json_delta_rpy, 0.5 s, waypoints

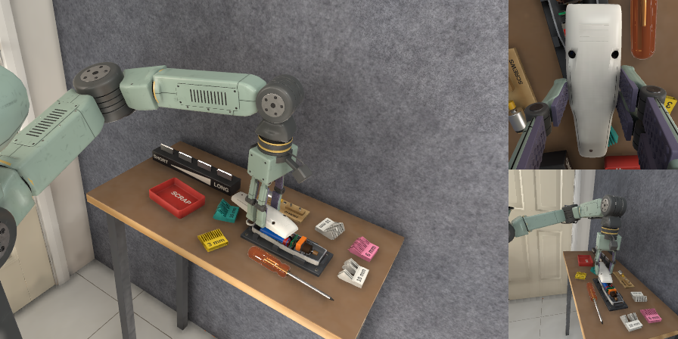R 530 -410 877, 0 -1 -100, -85 53 -1, 45. Camera -137 -468 1406, 83 12 -55, 20 -98 9

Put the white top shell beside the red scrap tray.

{"arm": {"position": {"x": 56.0, "y": 198.1, "z": -0.3}, "rotation": {"roll": 0.7, "pitch": 0.3, "yaw": -35.1}, "grip": 0.34}}
